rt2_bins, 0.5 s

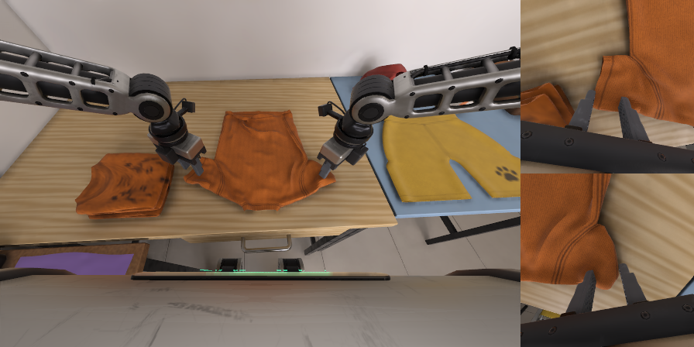R 368 -185 840, 0 0 -100, 65 -76 0, 36. L 372 185 839, 0 0 -100, -44 -90 0, 36. Base. Head 0 58. Camera 109 0 1231, 53 0 -85, 0 -100 0

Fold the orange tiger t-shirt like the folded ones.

0 127 129 120 128 128 128 173 128 128 118 129 129 128 172 128 128 128 128 128
